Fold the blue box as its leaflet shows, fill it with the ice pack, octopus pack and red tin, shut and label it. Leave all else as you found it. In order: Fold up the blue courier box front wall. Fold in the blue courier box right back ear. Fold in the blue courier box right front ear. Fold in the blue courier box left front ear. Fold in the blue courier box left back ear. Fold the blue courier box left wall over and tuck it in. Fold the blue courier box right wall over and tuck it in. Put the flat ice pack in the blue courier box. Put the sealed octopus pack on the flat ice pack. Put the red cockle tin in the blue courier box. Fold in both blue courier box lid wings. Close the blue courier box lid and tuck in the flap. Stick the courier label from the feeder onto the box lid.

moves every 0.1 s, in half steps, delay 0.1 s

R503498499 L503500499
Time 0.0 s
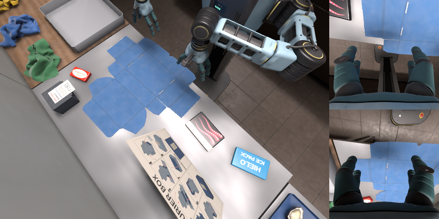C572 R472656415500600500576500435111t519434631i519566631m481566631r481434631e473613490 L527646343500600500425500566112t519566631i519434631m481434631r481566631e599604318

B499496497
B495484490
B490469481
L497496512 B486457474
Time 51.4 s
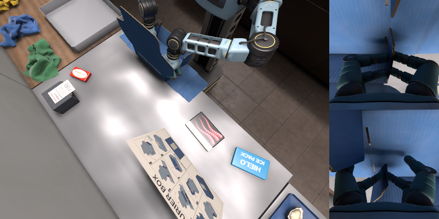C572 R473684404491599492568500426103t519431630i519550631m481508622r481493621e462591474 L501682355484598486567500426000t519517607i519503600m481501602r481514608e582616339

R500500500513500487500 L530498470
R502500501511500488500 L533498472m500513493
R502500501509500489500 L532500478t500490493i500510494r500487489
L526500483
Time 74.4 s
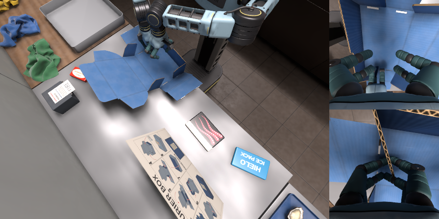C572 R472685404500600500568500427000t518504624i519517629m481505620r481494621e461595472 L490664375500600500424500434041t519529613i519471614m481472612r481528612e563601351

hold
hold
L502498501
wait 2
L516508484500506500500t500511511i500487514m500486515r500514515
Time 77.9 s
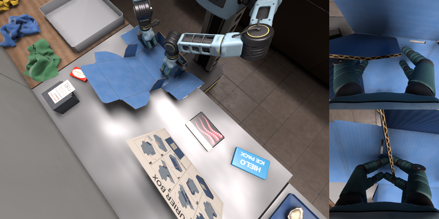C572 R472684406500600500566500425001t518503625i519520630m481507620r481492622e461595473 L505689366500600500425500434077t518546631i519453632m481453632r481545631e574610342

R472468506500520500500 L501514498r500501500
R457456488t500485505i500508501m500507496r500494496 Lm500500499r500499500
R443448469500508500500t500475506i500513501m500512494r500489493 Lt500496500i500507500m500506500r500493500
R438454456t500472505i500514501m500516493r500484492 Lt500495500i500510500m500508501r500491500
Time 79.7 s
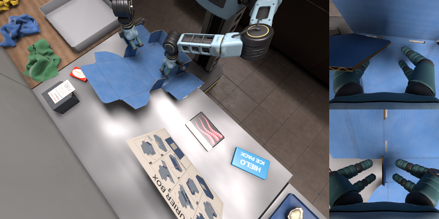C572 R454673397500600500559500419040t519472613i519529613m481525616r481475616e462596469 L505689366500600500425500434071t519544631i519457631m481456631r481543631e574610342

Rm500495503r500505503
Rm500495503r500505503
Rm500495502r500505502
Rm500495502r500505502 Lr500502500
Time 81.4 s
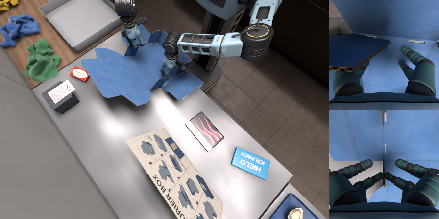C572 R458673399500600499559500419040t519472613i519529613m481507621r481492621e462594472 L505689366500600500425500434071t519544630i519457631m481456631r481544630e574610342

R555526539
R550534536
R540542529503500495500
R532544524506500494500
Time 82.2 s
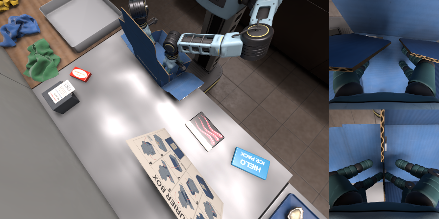C572 R469683407504600503559500419040t519472613i519529613m481506621r481493621e460596474 L505689366500600500425500434071t519545630i519457631m481456631r481544630e574611342

R500534500504500493500
R500540500501500498500
R500542500
R500540500 L503510499
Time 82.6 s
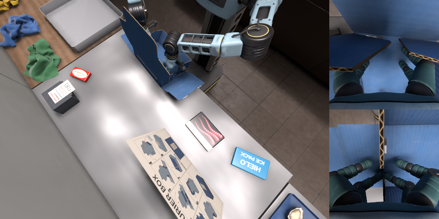C572 R469688407506600504559500419040t519472613i519529613m481506621r481493621e460599473 L505689366500600500425500434071t519545630i519457631m481456631r481544630e574611342

R500530500 L503496499
L503480499
L503478499
L502480501t500501500i500499500m500498500r500501500
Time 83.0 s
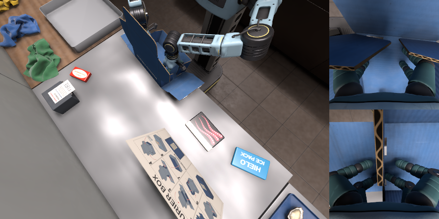C572 R469690407505600504559500419040t519472613i519529613m481506620r481492621e460600472 L505687366501600501425501434074t519545631i519455631m481455631r481545631e574610342

hold
Lm500499500
hold
hold
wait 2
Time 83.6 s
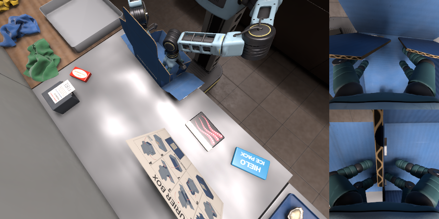C572 R469690407505600504559500419040t519472613i519529613m481506620r481492621e460600472 L505686366501600501425501434075t519546631i519455631m481454631r481545631e575609342

L499500502
hold
hold
L499500502
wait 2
L499474502t500491492i500513486m500512487r500487486
L498444503t500483482i500516482m500515484r500483482
L494400506t500486487i500512489m500513489r500488489e504454508
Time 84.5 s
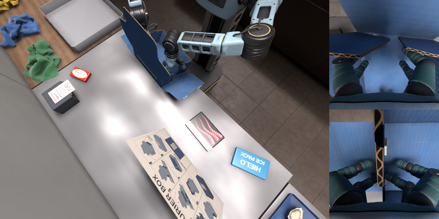C572 R469690407505600504559500419040t519472613i519529613m481506620r481492621e460600472 L505684366501600501425501434064t519541627i519461626m481460627r481539626e575608342

L492376516t500496498i500506499m500507498r500494499
L502406562499504504500t500499497i500503495m500503495r500498495
L514454615502510508500t500497498i500506497m500505498r500494497
L525490654501514513500t500488493i500515492m500515493r500485492
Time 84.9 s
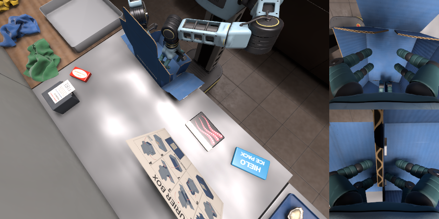C572 R469690407505600504559500419040t519472613i519529613m481506620r481492621e460600472 L504668371499600501424500434045t519531618i519470617m481470618r481530617e575601344

L529502666503514514500t500498497i500500497m500501496r500500497
L534520650503512514500t500498498i500503497m500504497r500496497
L535542624505510511500t500505500i500493500m500494499r500507500
L517568569t500503499
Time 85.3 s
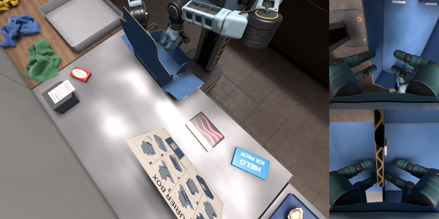C572 R469690407505600503559500419040t519472613i519529613m481506620r481492620e460600472 L509669395492600501420494440034t519526613i519476613m481476614r481524613e570599347

L492580519m500496499e472532506
L467564481507502497500
L454536464509500494500i500499500
L449506461509500494500m500499500
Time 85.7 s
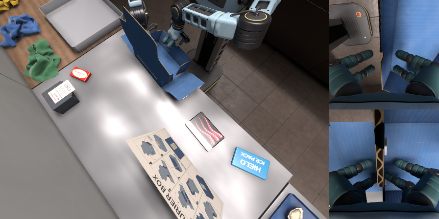C572 R469690407505600504559500419040t519472613i519529613m481506620r481492620e460600472 L507680399491600504419495442040t519528613i519472613m481472613r481528613e566604348

L453490466508500496500
L466486475506500499500
hold
hold
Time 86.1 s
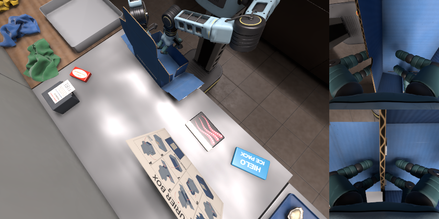C572 R469690407505600503559500419040t519472613i519529613m481506620r481492620e460600472 L501679394494599508419500442041t519528612i519471613m481471613r481528613e565606348

hold
hold
Lm500501499
Rt499505505i500496503
Rt500506507 Li500501499
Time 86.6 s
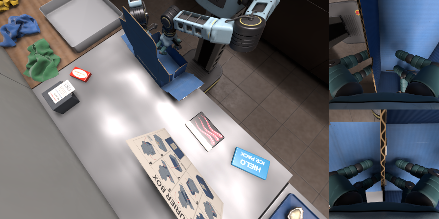C572 R469690407505600503559500419039t519472613i519528613m481506620r481492620e460600472 L500679393494599509419500441041t519528612i519471613m481471613r481528613e565606348

Rt500506506i500496503
Rt500507506i500493501
Rt500507505i500492500 Lm500501499
Rt500507505i500492499
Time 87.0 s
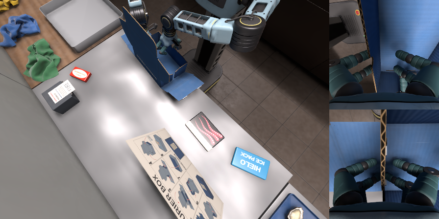C572 R469690407505600503559500419024t518481622i519521616m481506620r481492620e460600472 L500679393494599508419500441041t519528612i519471613m481471613r481528613e565606348

Rt500508504i500492499
Rt500511502i500492499
Rt500513499i500492499
Rt500513498i500492498
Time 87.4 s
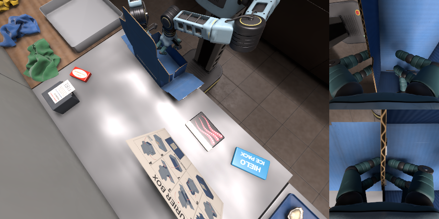C572 R469690407505600504559500419004t518492625i519512615m481506620r481492621e460600472 L500679393494599508419500441041t519528612i519471613m481471613r481528613e565606348

Rt500515495i500492498
Rt500516493i500491497
Rt500516491i500491496
Ri500490495
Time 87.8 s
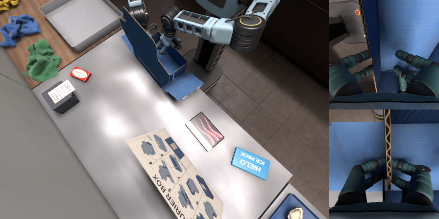C572 R469690407505600504559500419000t518499625i519512616m481506620r481492620e460600472 L500679393494599508419500441040t519528612i519472613m481472613r481528613e565606348

Ri500489494
Rt500501502
Rt500492506m500493497
Rt500484508
Rt500477508
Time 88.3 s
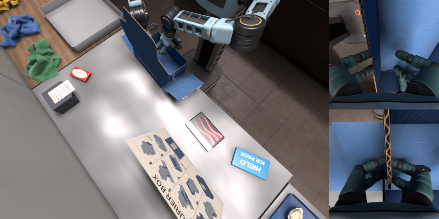C572 R470690406506600504559500419000t518497627i519512616m481507621r481492621e460600472 L500679393494599509419500441040t519528612i519472613m481472613r481528613e565606348

Rt501475507
Rt501474507i500492495m500492496
Rt501474506i500494496
Lm500500501
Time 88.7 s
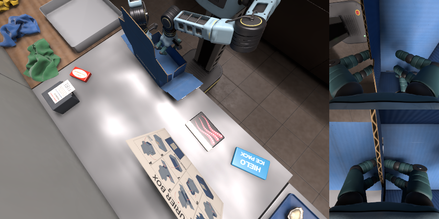C572 R470690406506600504559500419000t518489630i519505613m481507621r481492621e460600472 L500679393494599509419500441040t519528612i519472612m481472613r481528613e565606348

hold
Ri500496498
Ri500495497
R496518509499498502500i500495497
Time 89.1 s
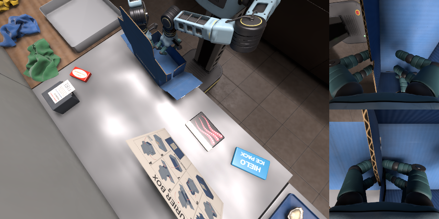C572 R470689406506600504558500419001t519486631i519503612m481507621r481492621e460600472 L500679393494599509419500441040t519528612i519472612m481471613r481528613e565606348

Ri500495497 Li500499501
R496518507i500495497 Lm500500499
R496518507i500495497
hold
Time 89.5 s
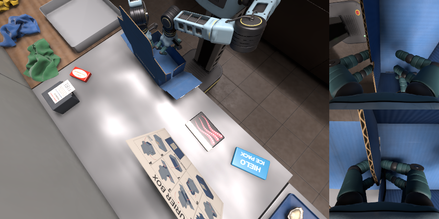C572 R470689406506600505559500419000t519484631i519500611m481507621r481492622e460600472 L500679393494599509419500441041t519528612i519471613m481471613r481528613e565606348

L494500501m500501499
L493500500
L491500499
L491500496
hold
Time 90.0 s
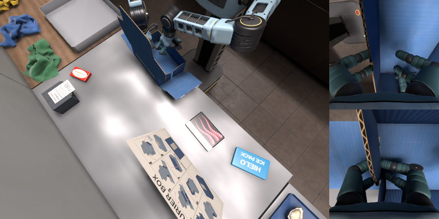C572 R470689406506600505559501419000t519484631i519500611m481506621r481492622e460600472 L500679393494599509419500442041t519528612i519471613m481471613r481528613e565606348

hold
hold
hold
L493498503500502500500
L489498502500504500500
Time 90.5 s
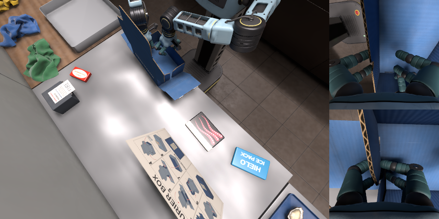C572 R470689406506600505558501419000t519484631i519500611m481506621r481492622e460600471 L499679392493599509419500442041t519528612i519471613m481471613r481528613e565606348

L486498503500506500500
L485498504498506499500i500501499m500502498
L488498504
hold
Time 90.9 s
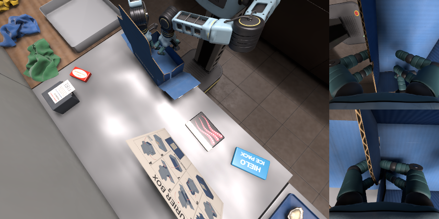C572 R470689406505600505558501419000t519483631i519499611m481506621r481492622e460600471 L498678392494599509417500445041t519528612i519471613m481471613r481528613e564606349

hold
L495500504500500500500
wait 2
Ri500494501
Ri500492495 L496500502m500501499
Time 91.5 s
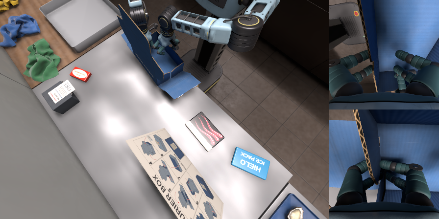C572 R470689406506600505558501419000t519483631i519498611m481506621r481492622e460600471 L498678392494599509416499445041t519528612i519471613m481472613r481528613e564606349

Li500501499
hold
hold
hold
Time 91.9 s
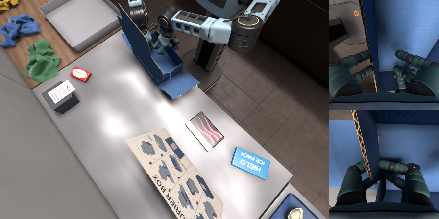C572 R470689406505600505558501419000t519482632i519496611m481506621r481491622e460600471 L497678392494599509417499445040t519528612i519471613m481472612r481528613e563606349

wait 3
L504500505m500501500
L506494509m500501500
L505470511m500499500
L503442507501498498500m500499500
L511424488501488498500i500499501
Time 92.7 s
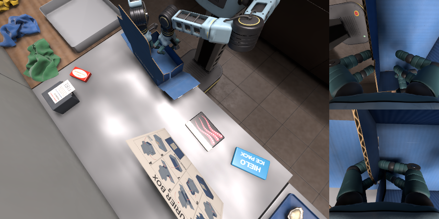C572 R470689406506600505558501419000t519481632i519496611m481506621r481492622e460600471 L498676393494599509417499445040t519528612i519472612m481472613r481528613e564604349

L524420463499476497500
R497518508496498502500 L544442431501456496500
R497518508494498506500 L558464406500440493500
R497518508493498507500 L566480390501430491500e597488466
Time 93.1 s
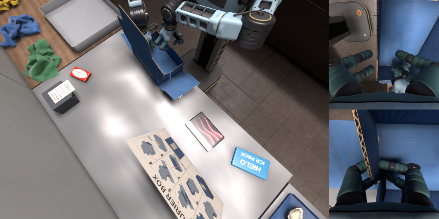C572 R470689406505600505558501419000t519481632i519496611m481506621r481492622e460599471 L503665387493599508426500433041t519528612i519471613m481472613r481528613e574600345

R497516508493498507500 L567484386501424491500
R497516508493498507500 L567482386501422491500
R497516508493498507500 L568482387503422492500
R497516508493498507500 L569488390506422492500
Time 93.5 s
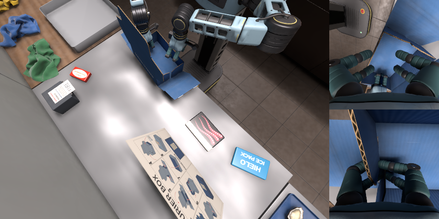C572 R470689406501600503558501419000t520481632i519496611m481506621r481491622e460598472 L513662368494600507458504409041t519528612i519471613m481472613r481528613e590599340

L568492391511422495500
R497518508 L567498393512422496500
L567500393516424498500
L567500396516424498500e584522503
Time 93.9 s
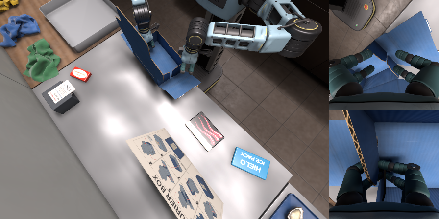C572 R470689406499600501558502419000t520480632i519495610m481506621r481491622e460597472 L524661351493599510499510401041t519528612i519471613m481472613r481528613e605603339

L567500396516424498500
L566498397516424498500
L566498397516424498500
L567500396514428500500
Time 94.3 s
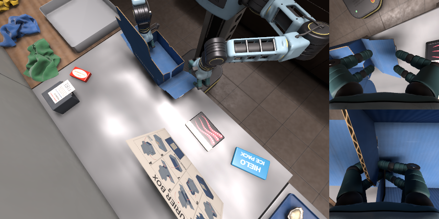C572 R470689406499600501558502419000t520480632i519495610m481506621r481491622e460597472 L535661334488598516540519410041t519528612i519471613m481472613r481528613e617607340

L566510397514434500500
L555544414510450499500
L542582437506468499500
L527606460
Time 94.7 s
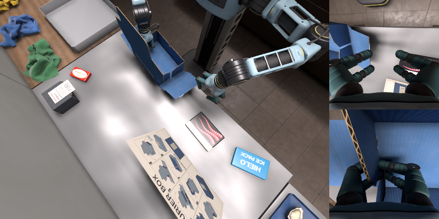C572 R470689406499600501558502419000t520480632i519495610m481506621r481491622e460597472 L544664318481597518567526430041t519528612i519471613m481472613r481528613e624611341

L516612477e501522498
L504598493e491514496
Re498506499 L498582503
L497552508
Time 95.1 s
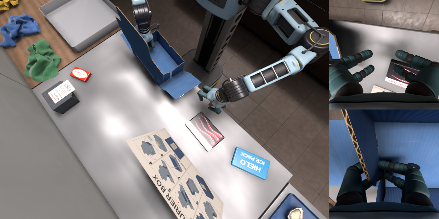C572 R470689406499600501558502419000t520480632i519495610m481506621r481491622e460597472 L547681314481597518570526433041t519528612i519471613m481472613r481528613e623614341

hold
L497510505
L498502503500498500500
hold
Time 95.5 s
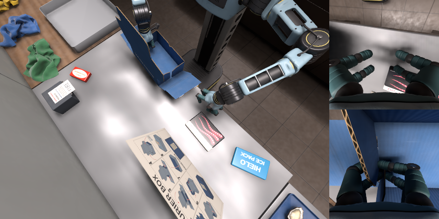C572 R470689406499600501558502419000t520480632i519495610m481506621r481491622e461597472 L547686315481597518570526433041t519528612i519471613m481472613r481528613e622614340

hold
L493506522
L488516540500498500500
L484526559500496500500
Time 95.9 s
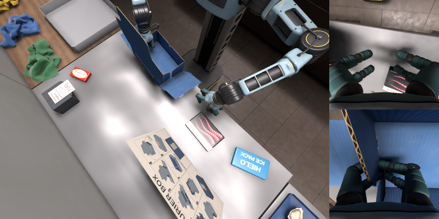C572 R470689406499600501558502419000t520480632i519495610m481506621r481491622e461597472 L546686316481597518571526434041t519528612i519471613m481472613r481528613e622614341

L483530565
L477514559506500506500
L471492550513506513500
L463472540520512521500
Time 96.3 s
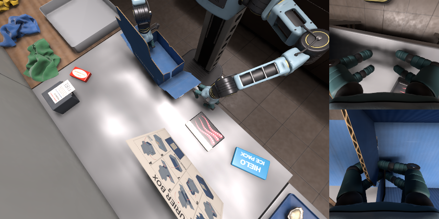C572 R470689406499600501558502419000t520480632i519495610m481506621r481491622e461597472 L544690325480596519571528435041t519528612i519471613m481472613r481528613e623615341

L462464535524514526500
L460466531525516527500
L459472528527518525500
L458478527527518525500
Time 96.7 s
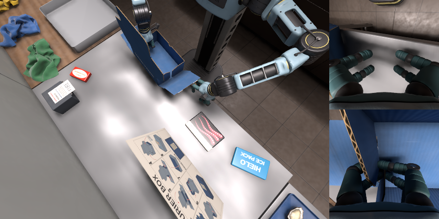C572 R470689406499600501558502419000t520480632i519495610m481506621r481491622e461597472 L538685331469590532561544435041t519528612i519471613m481472613r481528613e622616340

L456480526528518523500
L454482529529516524500
L453480531529514524500
L449480536530512523500
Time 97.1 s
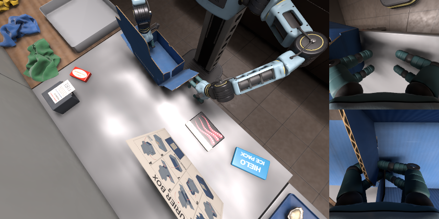C572 R470689406499600501558502419000t520480632i519495610m481506621r481491622e461597472 L531682335463579549548561438041t519528612i519471613m481472613r481528613e617617339

L447476537529510522500
L439472537525506519500
L436464534522504517500
L437454533
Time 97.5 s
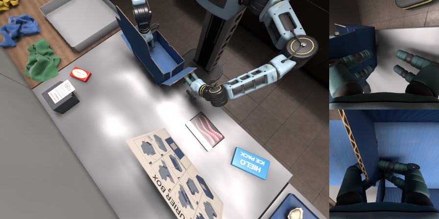C572 R470689406499600501558502419000t520480632i519495610m481506621r481491622e461597472 L522678341457566562537575446041t519528612i519471613m481472613r481528613e611619338

L444446533507500504500
L451450542498500499500
L453460553493500496500m500499501
L453474563490500493500e472474498
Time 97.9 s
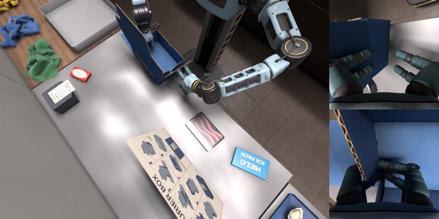C572 R470689406499600501558502419000t520480632i519494609m481506621r481491622e461597472 L514670346456562565535578449041t519528612i519471613m481472613r481528613e607617337

L453482567488500492500
L457496565485500490500
L462506557485500490500
L473510540487500491500
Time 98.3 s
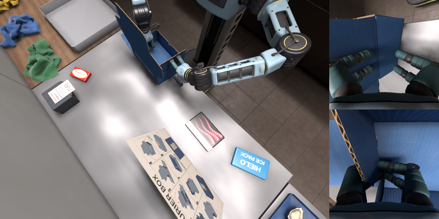C572 R470689406499600501558502419000t520480632i519494609m481506621r481491622e461597472 L507668356459568560538573444040t519528612i519472613m481472613r481528613e602613337

L483508525
hold
hold
R496518507496498499500 Li500498501m500497501
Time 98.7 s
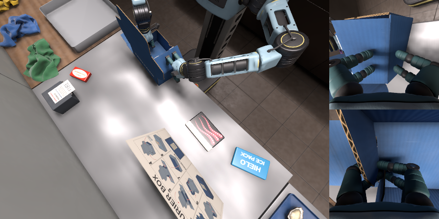C572 R470689406499600502558502419000t520480632i519494609m481506621r481491622e461597472 L505669359461572557540570441039t519528612i519472612m481473612r481528613e600612337

L497502505500500500500
hold
L497504505498500499500i500497501
L495508511492500494500m500497502
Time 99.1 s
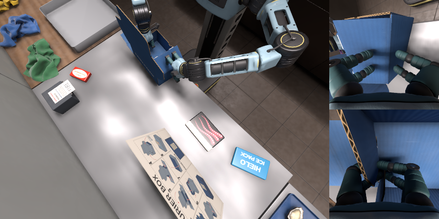C572 R470689406499600501558502419000t520479632i519494609m481506621r481491622e460597472 L504669359460572557540570441040t519528612i519472612m481472612r481528613e600612337

L492514516483500489500
L490520522476498482500
L487522523471498478500
L491522518470498477500i500498501
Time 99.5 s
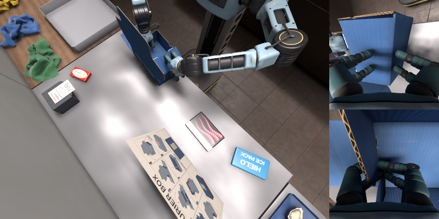C572 R470689406499600501558502419000t520479632i519494609m481506621r481491622e460597472 L503672361465580550545560434041t519528613i519471613m481471613r481528613e596609337

L495522511467500478500
L496522507467500478500
L497524505467500478500
L498528503468500476500t500501501i500499500m500499500
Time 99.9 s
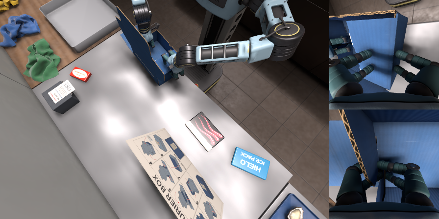C572 R470689406499600501558502419000t520479632i519494609m481506621r481491622e460597472 L503675362475590535551543426041t519528612i519471613m481470614r481529613e589604339

L499530502468500476500
L502534497468500476500m500501499
L506534492467500478500e448472523
L508534488470500480500m500501499e454476522
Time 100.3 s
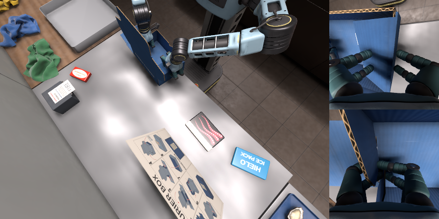C572 R470689406499600501558502419000t520479632i519494609m481506621r481491622e460597472 L504680361487597519555523420042t519529613i519471613m481471613r481529613e582599342

L509530487473500482500
L508522488482500488500
hold
hold
